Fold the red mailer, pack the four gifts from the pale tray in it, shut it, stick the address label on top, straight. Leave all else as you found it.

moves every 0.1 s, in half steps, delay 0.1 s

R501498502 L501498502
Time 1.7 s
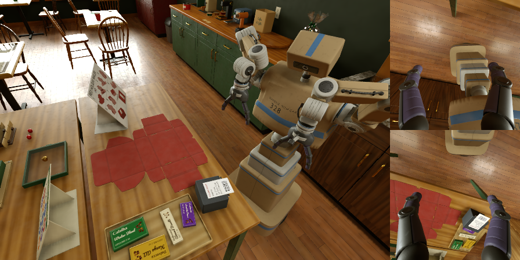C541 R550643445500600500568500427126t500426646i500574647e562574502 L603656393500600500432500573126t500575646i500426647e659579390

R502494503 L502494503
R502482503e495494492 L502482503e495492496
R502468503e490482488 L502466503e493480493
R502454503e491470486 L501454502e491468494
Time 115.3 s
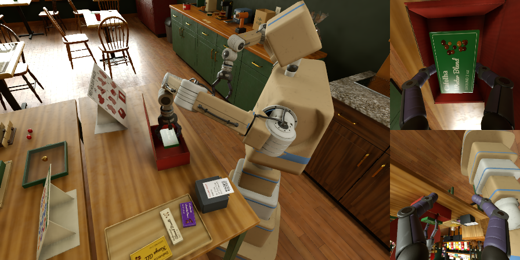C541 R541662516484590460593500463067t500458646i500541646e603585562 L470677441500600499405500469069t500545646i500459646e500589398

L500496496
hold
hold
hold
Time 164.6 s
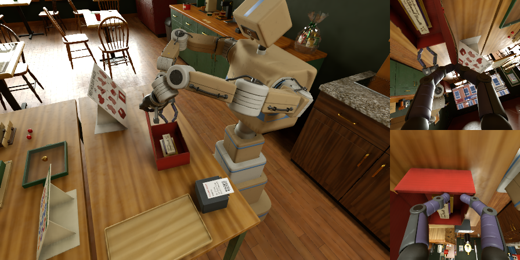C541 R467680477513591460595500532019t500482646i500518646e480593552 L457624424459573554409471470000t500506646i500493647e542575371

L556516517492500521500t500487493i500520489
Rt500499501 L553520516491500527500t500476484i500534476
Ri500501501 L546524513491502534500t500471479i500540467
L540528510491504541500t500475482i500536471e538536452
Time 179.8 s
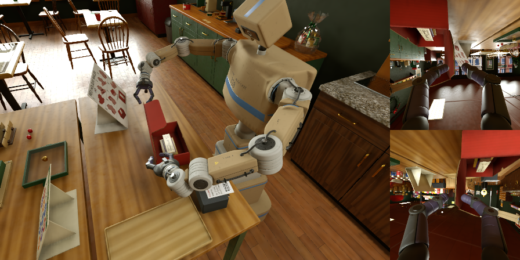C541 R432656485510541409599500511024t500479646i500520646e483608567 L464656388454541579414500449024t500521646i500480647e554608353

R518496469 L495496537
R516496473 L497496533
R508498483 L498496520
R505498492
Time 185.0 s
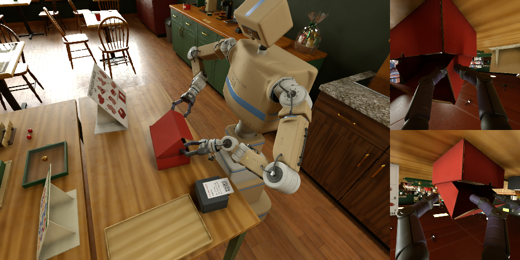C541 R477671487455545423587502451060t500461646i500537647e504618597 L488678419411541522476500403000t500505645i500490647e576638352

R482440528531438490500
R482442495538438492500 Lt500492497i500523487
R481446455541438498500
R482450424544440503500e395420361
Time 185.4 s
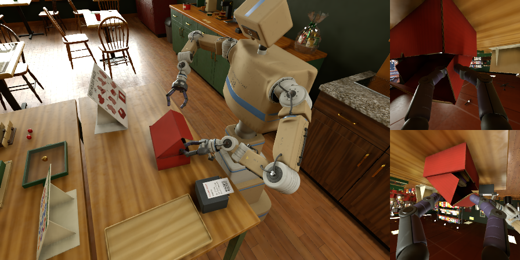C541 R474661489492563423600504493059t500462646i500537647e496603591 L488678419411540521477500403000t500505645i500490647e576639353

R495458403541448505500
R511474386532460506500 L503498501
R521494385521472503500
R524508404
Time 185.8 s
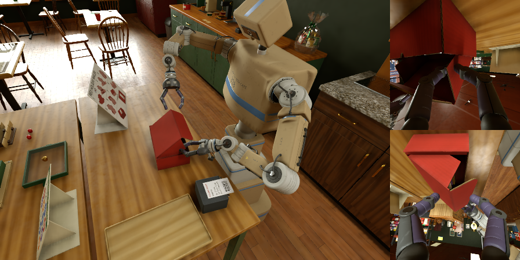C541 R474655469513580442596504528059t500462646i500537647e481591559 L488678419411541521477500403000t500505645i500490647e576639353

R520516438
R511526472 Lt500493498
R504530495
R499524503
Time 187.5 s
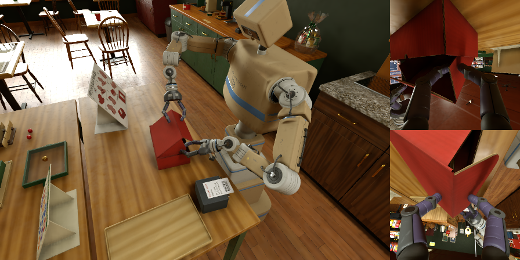C541 R478663458510581442595510530049t500467646i500532646e480595553 L492678420412541523475500403019t500518646i500482647e579640352

R499512503492500531500 L560490467500508500500t500499500e553458464
R499512503490500533500t500506499i500493499 L560478438498522501500i500501500e579402438
R499514503489500531500i500493499 L567476427490530506500i500504501
R499514503490502530500t500505499i500493499 L579482438469526518500
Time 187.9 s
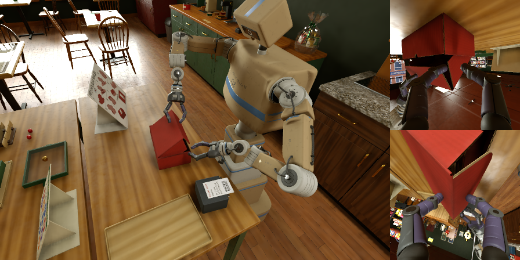C541 R477666458493578437590532529040t500471645i500528646e480598556 L503675411414540530466498406024t500519646i500478646e594625343

R503520505490502530500t500504500i500493499 L584488456451522531500
R509526506490500530500e502536511 L583488464445518537500
R513532509489500531500t500504500e506546513 L582488462443518541500
R514538508489500531500t500504499i500494499 L584488461443518541500
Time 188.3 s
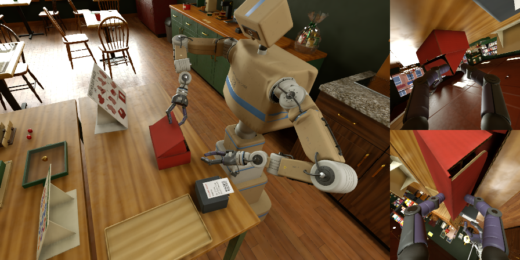C541 R478670458477570432582551526036t500473645i500525645e480605558 L520673402411533532457461419020t500518646i500481647e610618342

R514532508496500512500t500504499 L584490461443518541500
R512516507508500476500 L585490462442518539500
R508502505518502446500t500503500i500496500 L582490462442518539500
R506500506522502434500t500502500i500498500 L584488461443518541500
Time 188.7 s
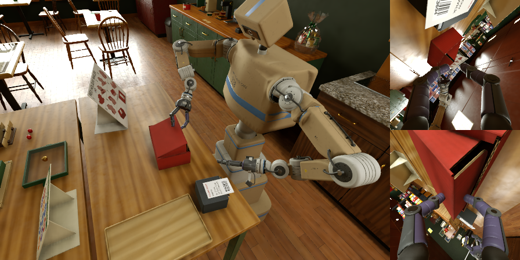C541 R480675459479571433583550526034t500473645i500524645e480606557 L537670393408521533464423448020t500518646i500482647e619610343

R506506506521500439500t500501500i500501501 L584496456443518541500
R508512505516500454500t500498500i500507501 L577508449445516540500
R508518505512500466500t500498500 L557530440452514536500
R505520504507500474500 L521562432469510522500e481578507
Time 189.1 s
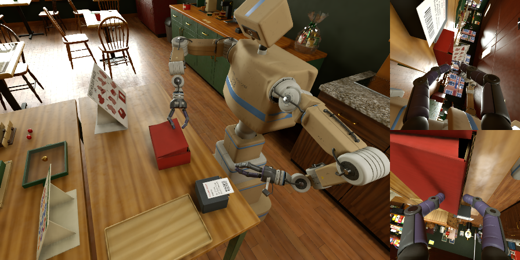C541 R482677460508581443595511529038t500471646i500526646e479604552 L553671383408510538484402487020t500518646i500482647e619612343

R503518505505500482500 L489576438486506511500e486588516
R502516503 L472570456e491578520
R504512502 L473544477498496501500e496550517
R504508502 L485522491
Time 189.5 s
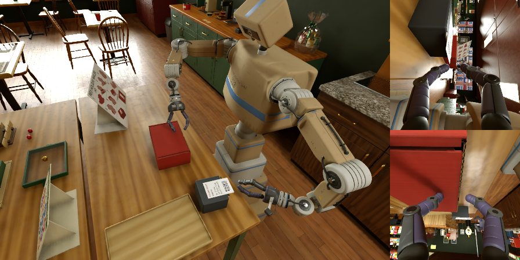C541 R482681460517582445596500529042t500470646i500528646e479606551 L551684372409506542492400497020t500518646i500482647e617627347

Rt500502500
hold
hold
hold
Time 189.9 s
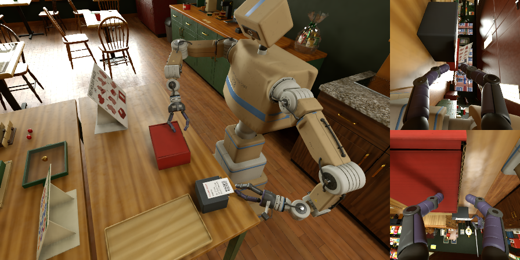C541 R482681460516582445596501529042t500470646i500528646e479606551 L550686371409507541491400497020t500518646i500482647e617628347

R502490503t500505500i500496500 L486498509
R499472503t500503500i500499500 L475498513498500501500
R485440502499500503500t500509498i500487497 L470496517e499496498
R467420504499500510500t500519493i500471489 L474496514
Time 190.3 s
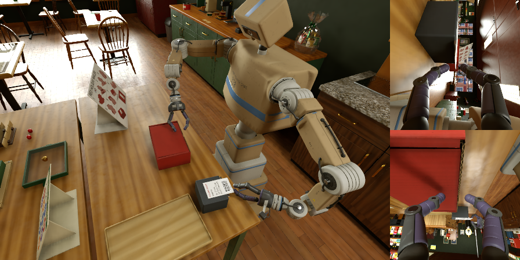C541 R482678460516582445596501529036t500474646i500526646e479603551 L547686372409506540492400498020t500518646i500482647e617628347

R439432508498500520500t500504501i500497501 L480496513
R409458510498500530500t500497502i500505503e500462504 L481496512
R393474511498502534500t500505499i500493499 L485496510
R393476511498502534500t500499501i500503502 L490496506
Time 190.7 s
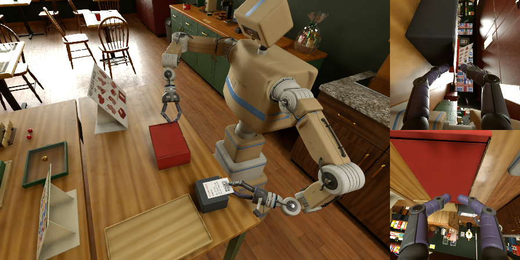C541 R467666461503583444594516529020t500480645i500517645e480594552 L542686375409506540492400498020t500518646i500482647e616627347

R412482511499502529500
R431484511498502523500
R461490506499502513500i500504501
R486494504499500506500
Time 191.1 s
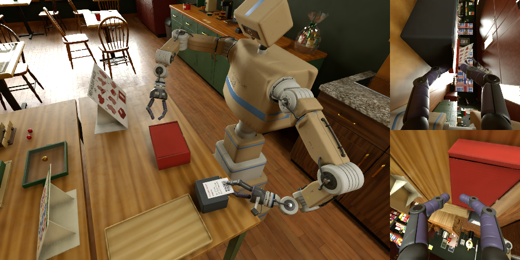C541 R449663463488582443590533528020t500481646i500518647e480593552 L541686375409507540492400498020t500518646i500482647e616627347

R499496503499500503500
R502498503
hold
L499498503
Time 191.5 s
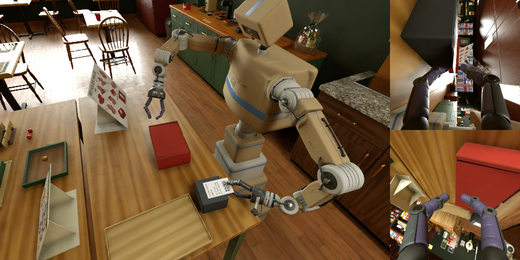C541 R448663463486581443590535528022t500481646i500519647e480593552 L541686375409507540492400498020t500518646i500482647e616627347

hold
hold
R500498504
hold
hold
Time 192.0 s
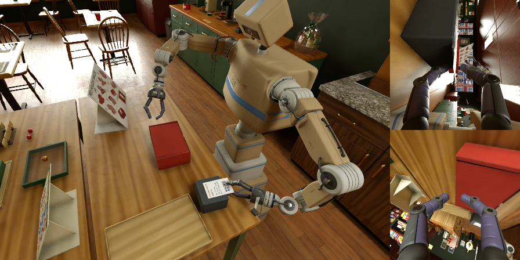C541 R448663463486581443590534528022t500481646i500519647e480593553 L541686375409507540492400498020t500518646i500482647e616627347

hold
Lt500496500i500505500
hold
Lt500496500i500505500
Lt500496500i500506500
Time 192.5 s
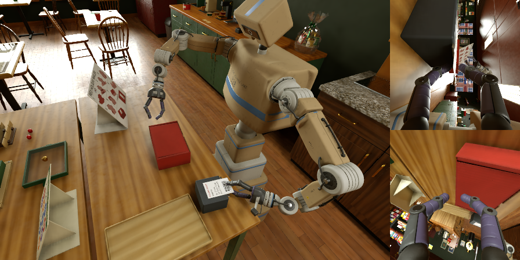C541 R448663463486581443590534528022t500481646i500519647e480593553 L541686375409507540492400498012t500514646i500486647e616627347

Lt500496500i500505500
Lt500496500i500506500
Lt500496500i500506499
Lt500496500i500505499
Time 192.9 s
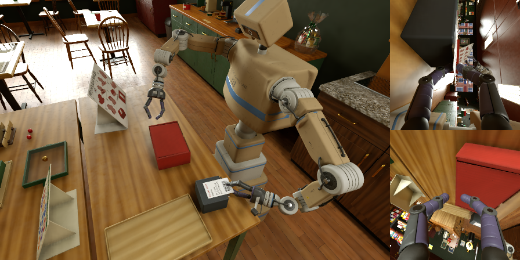C541 R448663463486581443590534528022t500481646i500519647e480593553 L541686375409507540492400498000t500509646i500492647e616627347

L501492502t500496500i500504500
L502482503t500495497i500508496
L502466503t500484491i500525485
L504452502t500474483i500539471
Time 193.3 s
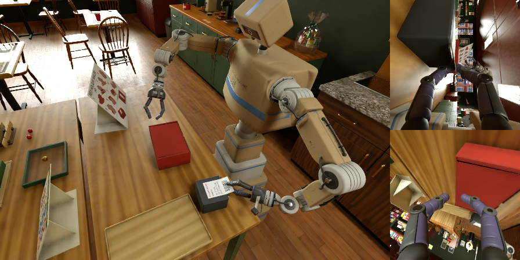C541 R448663463486581443590534528022t500481646i500519647e480593553 L541683375409507540492400498000t500507645i500495646e616624346

L507430500t500472481i500541467
L509402499i500540468
L496394512501500497500
L473406536501500494500t500473482
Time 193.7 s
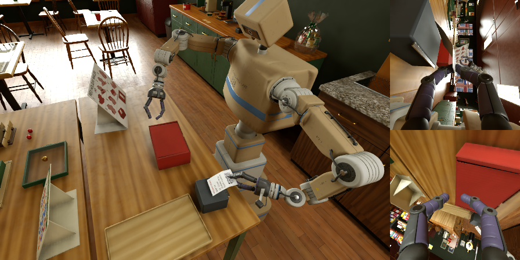C541 R448663463486581443590534528022t500481646i500519647e480593553 L541666375409508540490400498000t500506644i500496645e619606343

L452432562505502492500
R501498502 L434466580505502490500
L425490588504500488500
L423496592503500486500
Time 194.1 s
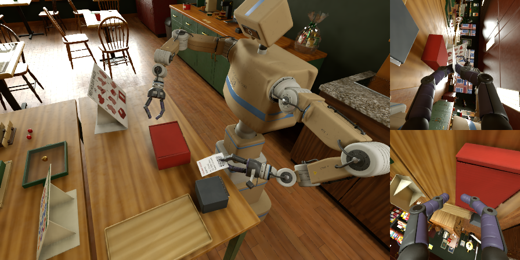C541 R448663463487581443590534528022t500481646i500519647e480593552 L529658390409513540483402495000t500506644i500496645e619603342

L421496593503500486500
L421498593504500483500
L422498590502500485500
L422496590503500486500
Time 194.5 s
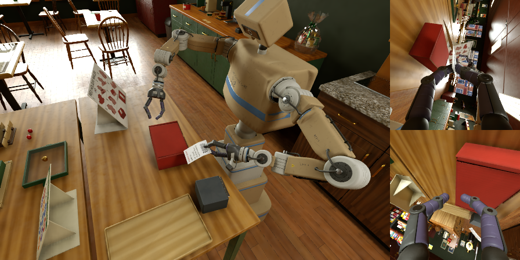C541 R448663463486581443590534528022t500481646i500519647e480593552 L512658408411521540474404492000t500506644i500496645e610621343

L421496593505500485500e396592523
L423498592504500483500
L420498594504500483500
L420498591503498486500
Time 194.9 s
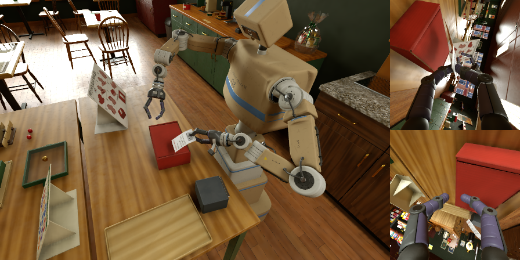C541 R448663463486581443590534528022t500481646i500519647e480593553 L496658427413529541464407489000t500506644i500496645e588638349

L421496593503498486500
L425498590505500485500
L429498583503500486500
L441498568501500487500
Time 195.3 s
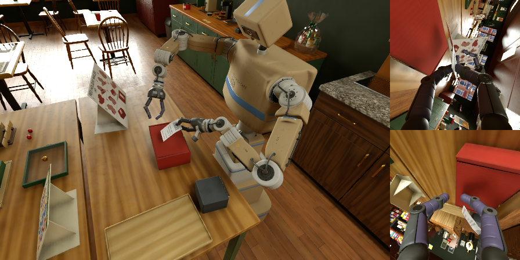C541 R448663463486581443590534528022t500481646i500519647e480593553 L479658445416535541456411486000t500506644i500496645e562643362

L463496547502500492500e435484539
L485498521
hold
hold
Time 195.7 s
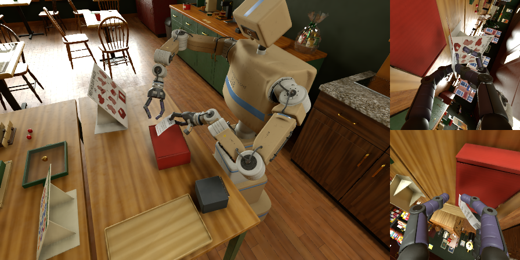C541 R448663463487581443590534528022t500481646i500519647e480593553 L474658451417538541453413485000t500506644i500496645e554641367

hold
hold
R504504488500498500500 L500522500500496500500
R504510473500494500500 L500546500501492497500
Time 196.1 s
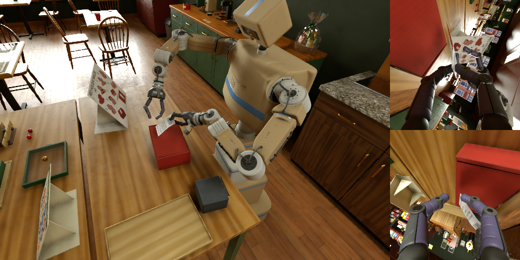C541 R448664463487581443589534528022t500481646i500519647e480594552 L474660451417538541453413485000t500506644i500496645e555642368

R509514466 L506554501504494491500
R511514465 L508546502506498484500t500474483i500540467
R515516464500500500500 L511538502504500488500
R515518464 L512536504
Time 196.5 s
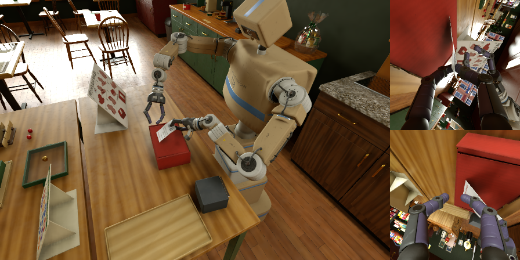C541 R450667455489581443589534531022t500481646i500519647e479596545 L475671451419544540446418481000t500506644i500496645e557646370

R515520467 L512532504501500497500
R513520468 L509526504501500494500
R513522473 L505518504506500484500
R511524476 L501510502510500475500
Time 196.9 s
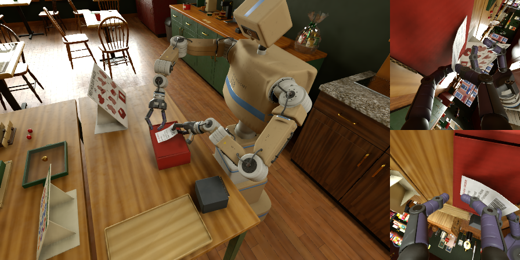C541 R452672448489581443589534531022t500481646i500519647e479599538 L476677452422547541442421480000t500506644i500496645e558648370

R508524486 L499506498511500469500
R506526491e502510480 L498506497508500469500
R502524496e502514489 L500502500505500478500
R503522498e502518492
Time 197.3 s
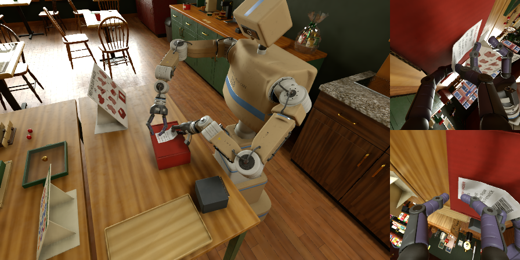C541 R453678446489581443589534531022t500481646i500519647e480602535 L476678451432558544428435474000t500506644i500496645e553643371

R506522501e502518496
R502514503
R501512502i500503502
R499510503i500505503
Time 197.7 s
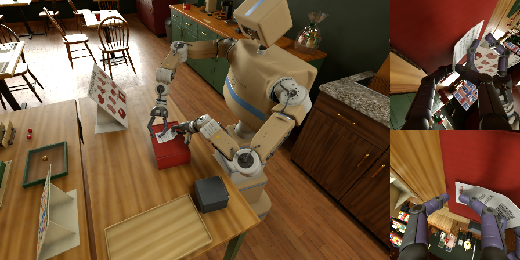C541 R454680445489581443589534531017t500481646i500514644e480604535 L476678452432559544427436475000t500506644i500496645e552642371

Ri500507503
Ri500509504
Ri500510504
R498506504i500511505
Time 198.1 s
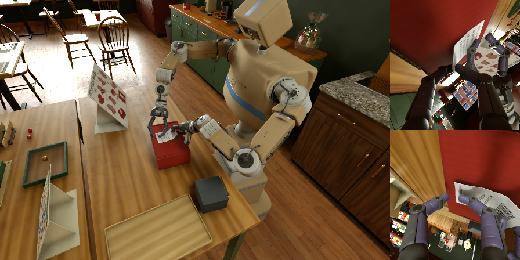C541 R454680445489581442589534531017t500481646i500514644e480604535 L476679452433559544427436475000t500506644i500496645e552642371

R499496503i500512505
R503484505i500512505
R513480509i500512504
R523482514i500510503
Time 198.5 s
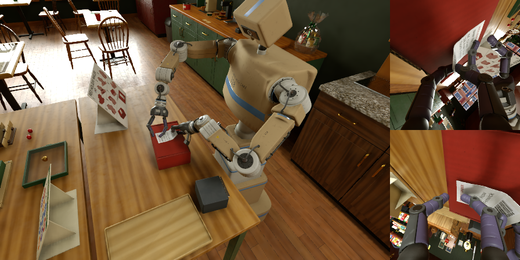C541 R454678446489581443589534531027t500481646i500524649e479602536 L476679452433559544427436475000t500506644i500496645e552642371

R529490515i500499499
R527500513i500494498 L503498501
R518510510i500493497
R510518505 Lt500474484i500541466
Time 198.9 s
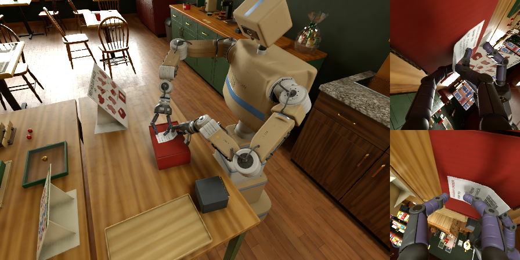C541 R459678449488581443589534530025t500480646i500522647e479602540 L476679452433559544427436475000t500506644i500496645e552643371

R506518501
R503516501i500500501
hold
R499510503i500505503
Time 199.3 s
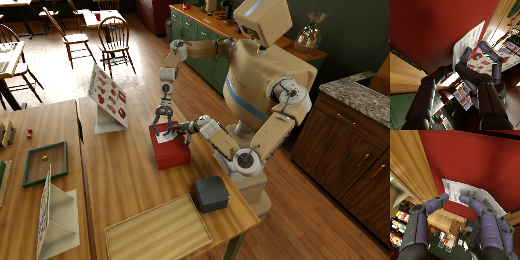C541 R459680449489581443589534530017t500480646i500514644e479604539 L476679452433559544427436475000t500506644i500496645e552643371

R499510503i500507504
Ri500509504
Ri500510504
Ri500512505
Ri500513505 L503496501500502500500
Ri500514505 L502496499500506500500
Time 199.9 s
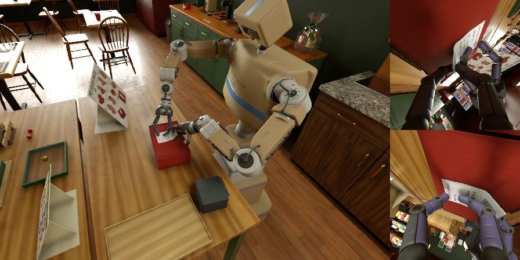C541 R459680449489581443589534530017t500481646i500514645e479604540 L476679452433559544427436475000t500506644i500496645e552642371

Ri500515505 L502496496501508502500
Ri500516505 L503496493501508502500
Ri500516505 L503496493500510500500
Ri500517505
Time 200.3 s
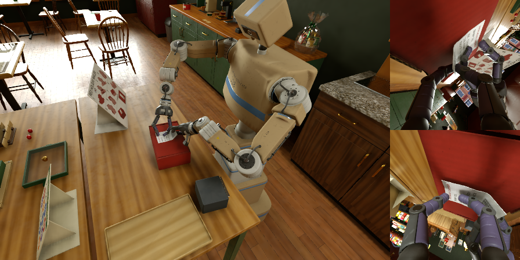C541 R459680448489581442589534530017t500481646i500514645e479604540 L476679451436559549426436479000t500506644i500496645e552641369

Ri500518505
Ri500519505
Ri500520506
Ri500521506 Lt500480488i500533476
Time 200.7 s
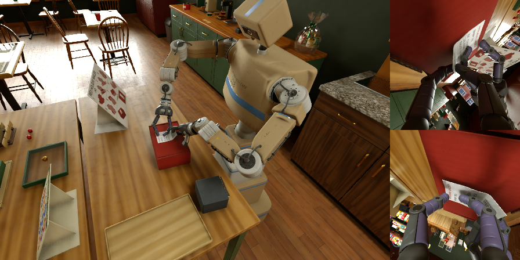C541 R459680448489581442589534530018t500481646i500515645e479604540 L476679451436559549426436480000t500506644i500496645e552641369

Ri500521506 Lt500493497i500513494
Ri500522505 Lt500501500i500499500
Ri500523505 Lt500503500i500497500
Lt500505500i500495500
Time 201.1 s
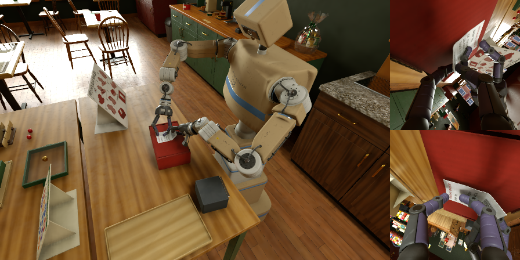C541 R459680448489581442589534530019t500481646i500516646e479604540 L476679451436559549426436480000t500508645i500494646e552641369

Ri500524505 Lt500508501i500491500
Ri500525505 Lt500506501i500490500
Li500491500
Ri500526505
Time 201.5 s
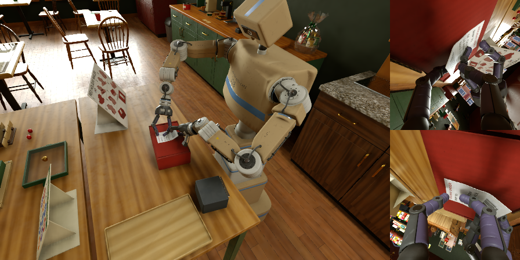C541 R459680448489581442589534530019t500481646i500516646e479604540 L476679450436559549426436480014t500515646i500484646e552641369

R505518504 L507494503
R505522504i500526505 L509492504
R505524504i500527505 L512488504
Ri500528505 L515484505i500499500
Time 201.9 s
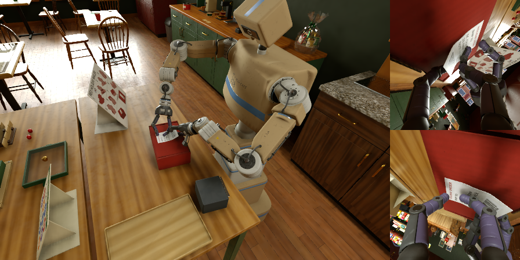C541 R459680448489581442589534530019t500481646i500516646e479604540 L476678450436559549426436480016t500515646i500483647e552641369

Ri500529505 L520480506
L524476508i500500499
Ri500528505 L523474507
L524474508i500501499
